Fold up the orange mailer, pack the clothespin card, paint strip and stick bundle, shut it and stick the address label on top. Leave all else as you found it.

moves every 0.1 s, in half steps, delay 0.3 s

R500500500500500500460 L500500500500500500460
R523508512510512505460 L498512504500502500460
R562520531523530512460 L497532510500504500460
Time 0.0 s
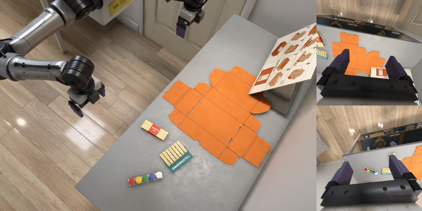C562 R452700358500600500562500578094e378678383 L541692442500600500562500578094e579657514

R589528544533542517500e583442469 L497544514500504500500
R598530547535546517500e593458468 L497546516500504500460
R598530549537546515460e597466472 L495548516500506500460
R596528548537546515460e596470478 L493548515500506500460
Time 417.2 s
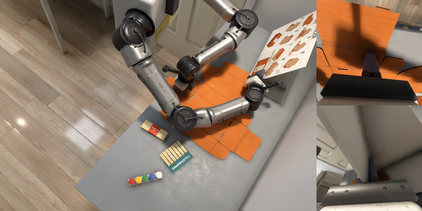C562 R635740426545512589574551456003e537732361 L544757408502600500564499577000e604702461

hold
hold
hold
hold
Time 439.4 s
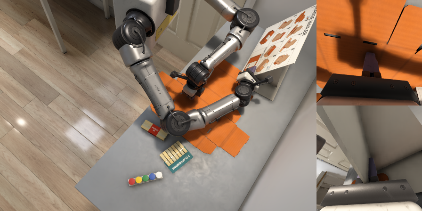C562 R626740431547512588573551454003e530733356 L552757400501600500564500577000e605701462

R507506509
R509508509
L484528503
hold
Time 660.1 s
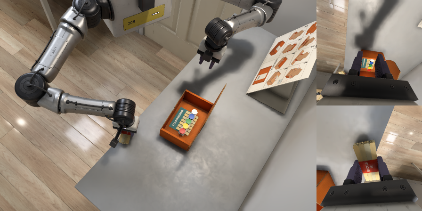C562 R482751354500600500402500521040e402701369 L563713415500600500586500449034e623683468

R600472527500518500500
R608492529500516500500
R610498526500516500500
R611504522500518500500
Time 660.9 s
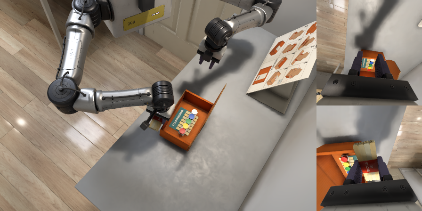C562 R517734362499600500410499543040e433694361 L563713415500600500586500449034e623683468

R605506513
R565506510
hold
R498500498
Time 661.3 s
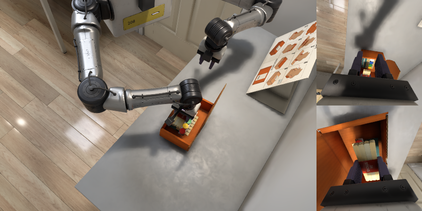C562 R541735365499600500414499551040e457694362 L563713415500600500586500449034e623683468

hold
R500504498
R500524498
R498546496
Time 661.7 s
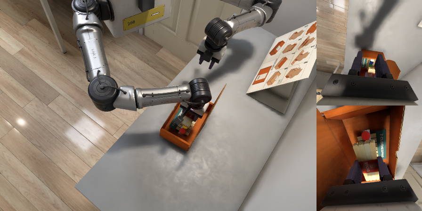C562 R547736366500600500414500551040e466694364 L563713415500600500586500449034e623683468

R498558498
R500554500
R500540502
R500522500500500500513
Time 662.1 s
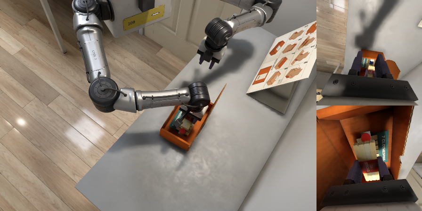C562 R547742365500600500414500551040e465697364 L563713415500600500586500449034e623683468

R500510498
R500504498
hold
hold
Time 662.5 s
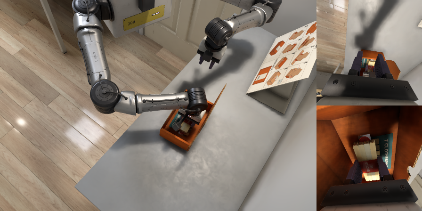C562 R547750366500600500414500551040e465702365 L563713415500600500586500449034e623683468

hold
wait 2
R498458502 L504484496
R494418501 L509470489e500468502
R487402487 L516474477e498458502
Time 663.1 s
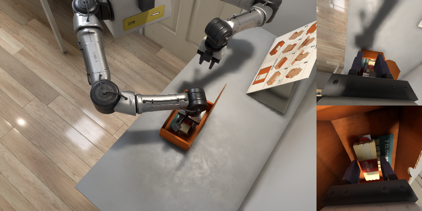C562 R547750365500600500414500551053e465702365 L563713415500600500586500449034e623683468

R478412472500500500481 L523488470e498470502
R466426457502500500500 L525498466498500502500e498496498
R457436442506500499500 L525498466e500504498
R456442434506500499500 L525500464496500504500
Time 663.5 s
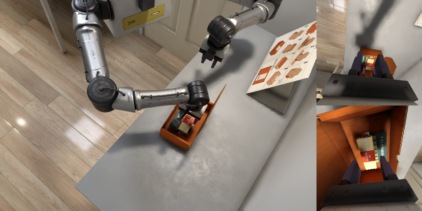C562 R545736365500600500414500551053e464695364 L565709413500600500586500449034e623678468

R456446430506500499500 L525502464496500504500
R458448430506500499500 L527502466496500504500
R466450429506500501500 L527500466496500504500
R493458423504500500500 L525500464495500506500
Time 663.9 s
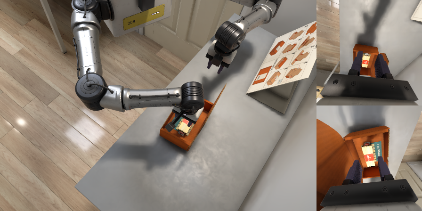C562 R537722353501600503414499551038e456688362 L570709405498600499586501449034e622678468

R525470422504500498500 L525502464495500506500
R548484432504500498500 L525502468496500504500
R559496443504500498500 L523500472496500502500
R548500460502500500500 L518500479496500502500
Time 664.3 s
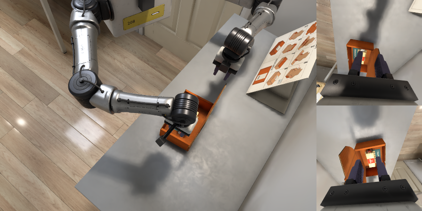C562 R530711338501600507414497551034e455683362 L575709398494600496586503449034e622679467

R524500482
hold
hold
R500502500
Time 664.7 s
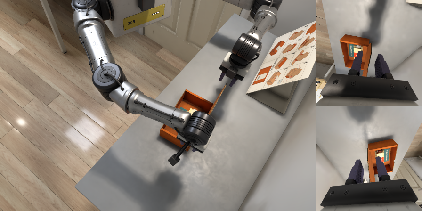C562 R540709325503599511414496551034e474679367 L580709391492599493586503449034e621681465

hold
hold
R502502500
hold
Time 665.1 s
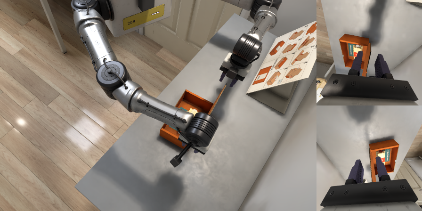C562 R541709325502599511414496551034e475678368 L580709391492599493586503449034e621681465

hold
hold
R496528500500508500500 L501530494500502500500
R494554501502512500466e479524490 L503556490502506502466
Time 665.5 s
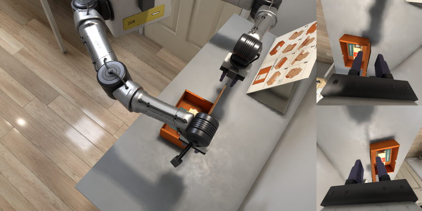C562 R541709325502599511414497551034e476678368 L580709391492599493586503449034e621681465

R494552501502508502500e486522495 L501554494
R498528500 L500530498e500508500
R502512500 L502512500
L502502500
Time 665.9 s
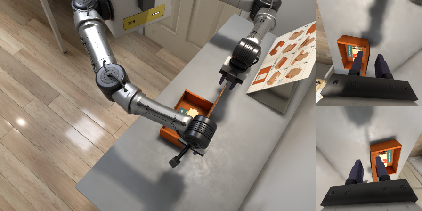C562 R541715325502599511416496555034e474681367 L581715390491599493585504447034e621684465

hold
hold
hold
hold
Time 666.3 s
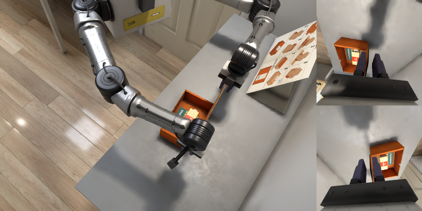C562 R540719325502599511417495556015e473683367 L581719390491599494584505447015e621685465

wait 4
R498500500
hold
hold
hold
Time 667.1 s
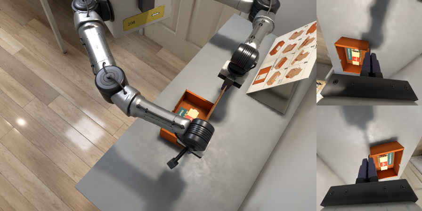C562 R540719325502599511417495556002e473683366 L581719390491599494584505447002e621685465

R494500503500514500500 L495500506500486500500
R489498507498528500500 L489498509500472498500
R487498509498532500500 L485498509500466498500
R487500509500534500500 L483498507502464500500
R487500509500534502500 L486498505502464500500
